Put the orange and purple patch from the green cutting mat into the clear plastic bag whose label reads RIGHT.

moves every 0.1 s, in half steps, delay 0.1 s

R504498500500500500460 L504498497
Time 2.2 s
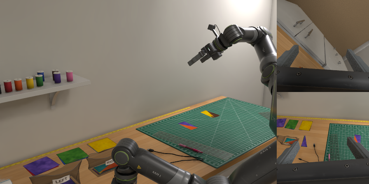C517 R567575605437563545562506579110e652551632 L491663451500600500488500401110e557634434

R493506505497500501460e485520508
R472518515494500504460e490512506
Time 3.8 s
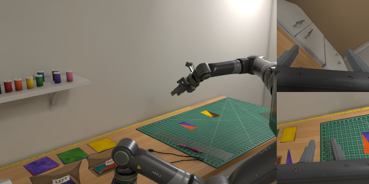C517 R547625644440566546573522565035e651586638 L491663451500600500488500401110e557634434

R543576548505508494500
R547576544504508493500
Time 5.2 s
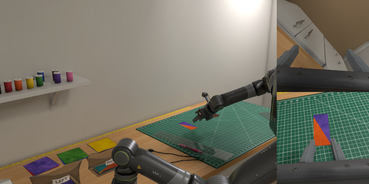C517 R583674670461570560584500554035e672608630 L491663451500600500488500401110e557634434

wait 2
R504496497
R504494496
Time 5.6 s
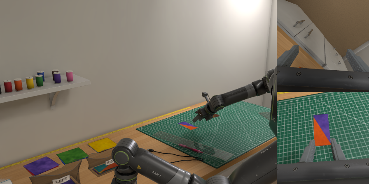C517 R583674670461570560584500554035e672608630 L491663451500600500488500401110e557634434

hold
hold
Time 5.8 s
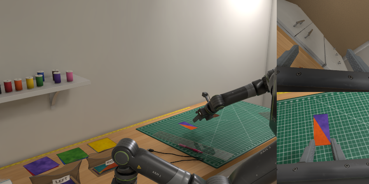C517 R583674670461570560584500554035e672608630 L491663451500600500488500401110e557634434

hold
R498504504
R490516515
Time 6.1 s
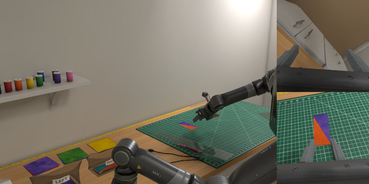C517 R583674670461570560584500554035e672607630 L491663451500600500488500401110e557634434

R481530524502500501500
R478542527
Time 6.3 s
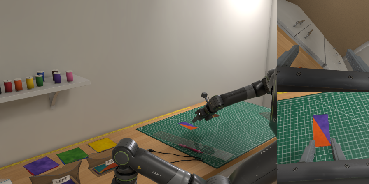C517 R582675671461570560584500554035e671611629 L491663451500600500488500401110e557634434

R482546522
R490540511
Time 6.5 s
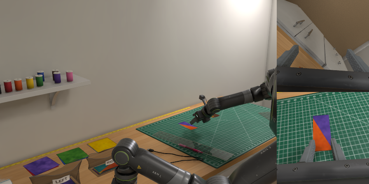C517 R579681675461569561584500554035e669619627 L491663451500600500488500401110e557634434

R498528504
R503514499502502501500
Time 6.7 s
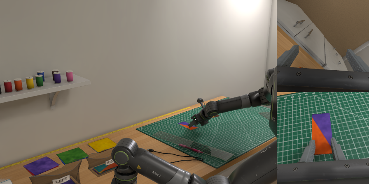C517 R577686677461569561584500554035e666625624 L491663452500600500488500401110e557634434

R504512497
hold
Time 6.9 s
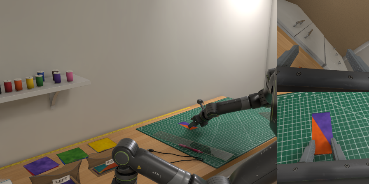C517 R577686677461568562584500554035e666626623 L491663451500600500488500401110e557634434

hold
R504512500496500498500
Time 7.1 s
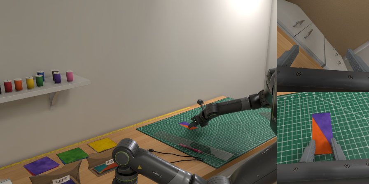C517 R577686677461568562585500553035e666627623 L491663451500600500488500401110e557634434

R504512500496500498490
R504512500496502498490
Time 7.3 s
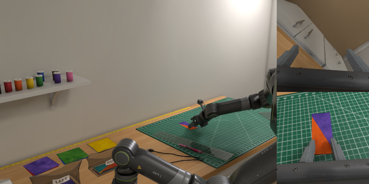C517 R577686677461568562584500554035e666627623 L491663451500600500488500401110e557634434

R504512500496502498490
hold
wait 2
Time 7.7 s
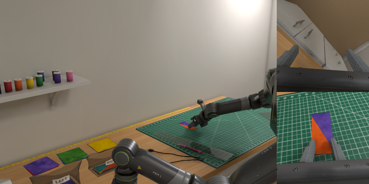C517 R577686677461568562585500553035e666627623 L491663451500600500488500401110e557634434

hold
R506514501498502499490
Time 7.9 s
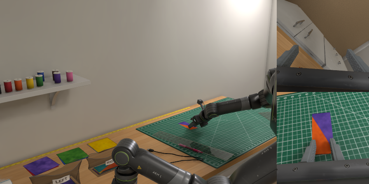C517 R577686677461568562584500554026e665627623 L491663451500600500488500401110e557634434

R506512501498500499490
R509514500497500496492
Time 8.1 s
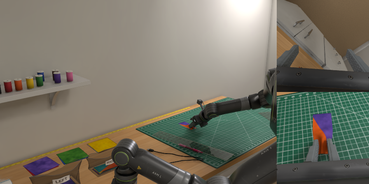C517 R577686677460568562584500554017e665627623 L491663451500600500488500401110e557634434

R508514502497502496492
hold
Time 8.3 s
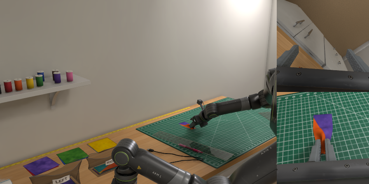C517 R576686677460568562584500554008e666627623 L491663451500600500488500401110e557634434

R508514502496502498495
hold
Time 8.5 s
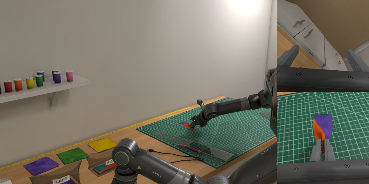C517 R576686677460568562584500554007e665627623 L491663451500600500488500401110e557634434

R510516503
hold
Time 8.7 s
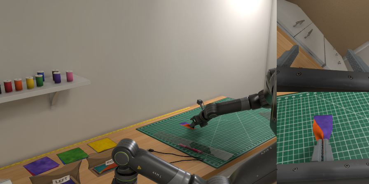C517 R576686677460568562584500554002e665627623 L491663451500600500488500401110e557634434

hold
hold
R505482498
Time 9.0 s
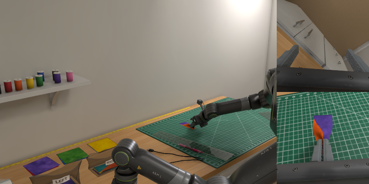C517 R577686677460568562584500554002e666627623 L491663451500600500488500401110e557634434

R502444496498500499500
R492410494502498501500
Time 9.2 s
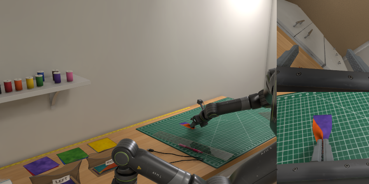C517 R577686677461568562584500554002e666625624 L491663451500600500488500401110e557634434

R489398486504498502500
R477398470505496503500
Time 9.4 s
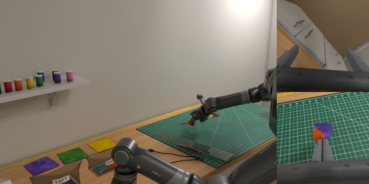C517 R576676677460568561584500554002e667616628 L491663452500600500488500401110e557634434

R462410459504496502500 L502500496
R450428448502494501500
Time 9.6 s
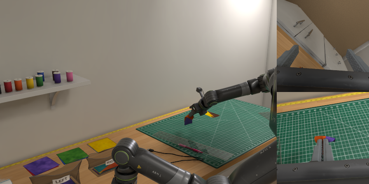C517 R573665674459567562583500555002e666606632 L491663451500600500488500401110e557634434

R438444440500488500500
R433458433500486500500 L503498499
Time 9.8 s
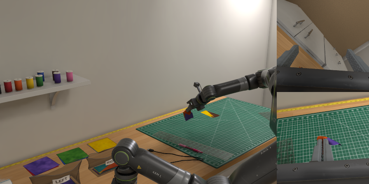C517 R569658670458566562582500557002e663603634 L491663451500600500488500401110e557634434

R431464427498484499500
R430470425498484499500
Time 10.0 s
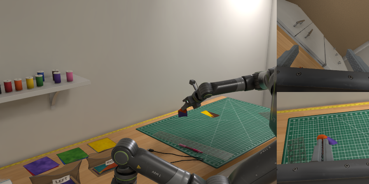C517 R560652661454567559579500561002e658608633 L491663452500600500488500401110e557634434

R430474425500486500500
R430476425500488500500
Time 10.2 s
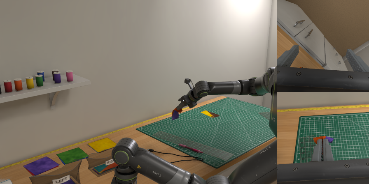C517 R552649653451567555575500566002e652616631 L491663452500600500488500401110e557634434

R430478425498488499500
R429478424498488499500
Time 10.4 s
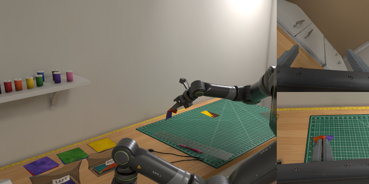C517 R544646645449568553572500570002e643625627 L491663451500600500488500401110e557634434

R429478424500488500500
R430478425500486500500
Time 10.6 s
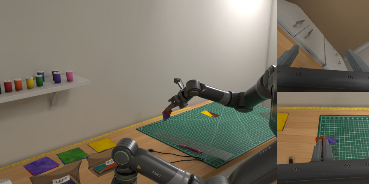C517 R536644637447568550568500573002e632633621 L491663451500600500488500401110e557634434

R430480425498486499500
R430482425497486501500
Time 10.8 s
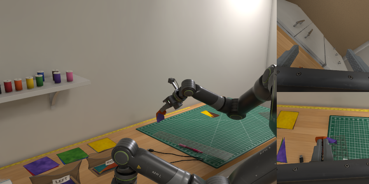C517 R527642628444569547564500577002e622639614 L491663451500600500488500401110e557634434

R431484423497488501500
R431486423493494501500
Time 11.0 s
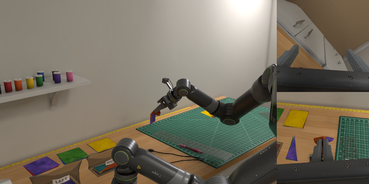C517 R519640620442569543560500580002e612642607 L491663451500600500488500401110e557634434

R429490422487500503500
R429492422483506503500
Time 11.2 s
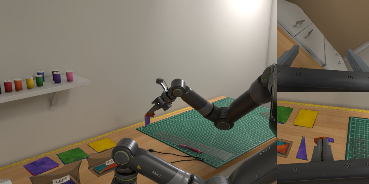C517 R511639612441570540558502581002e602644598 L491663451500600500488500401110e557634434

R431494423480510504500
R431496423479510505500
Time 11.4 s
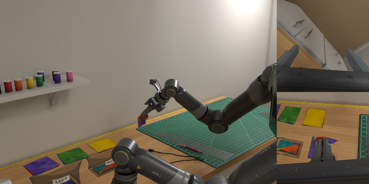C517 R503638603441572537560508580002e593643589 L491663451500600500488500401110e557634434

R431500423478510504500
R431502423478512504500
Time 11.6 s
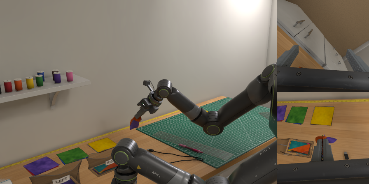C517 R495638595442574533563515576002e585641581 L491663451500600500488500401110e557634434

R431502423478512504500
R431502423477512506500
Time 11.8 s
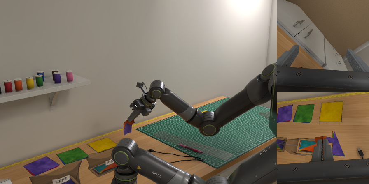C517 R487639586442576529566523572002e579638574 L491663451500600500488500401110e557634434

R434502427477510506500
R449502441482508504500
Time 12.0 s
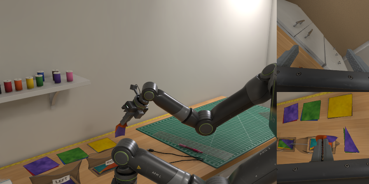C517 R478639578442578525569530566002e573634567 L491663451500600500488500401110e558634434

R464500460487506503500
R483498480492504503500
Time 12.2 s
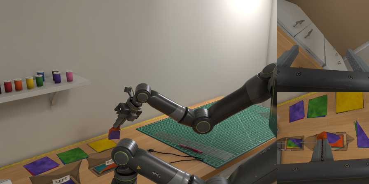C517 R472640570442579522570535562002e569630563 L491663451500600500488500401110e558634434

hold
hold
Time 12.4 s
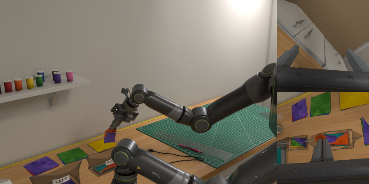C517 R469639568442579520571538559002e568628561 L491663451500600500488500401110e558635434

R504500502
hold
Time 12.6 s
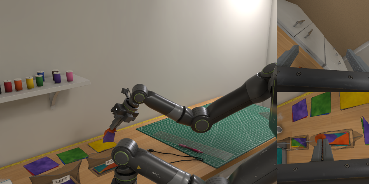C517 R469639568441579520571538559002e568628561 L491663451500600500488500401110e558635434

hold
hold
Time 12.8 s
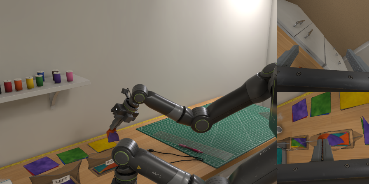C517 R469640568441579520571538559002e568628561 L491663451500600500488500401110e558635434

hold
hold
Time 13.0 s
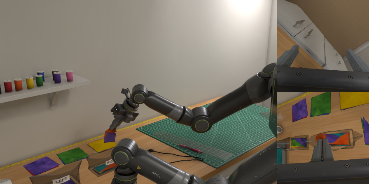C517 R469640568441579520571538559002e568628561 L491663451500600500488500401110e558634434

R504514500498500499500
R504532500497500496500
